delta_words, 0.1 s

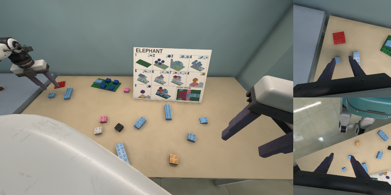R 244 270 102, 0 100 0, -87 0 50, 70. L -587 427 501, -6 98 17, 93 -1 36, 54. Base. Head 30 47. Camera 503, 0 73 69, 100 0 0

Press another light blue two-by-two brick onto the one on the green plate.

R right 0 L left 23 down 2 near 11 tipnear 1 cw 4 B500500500
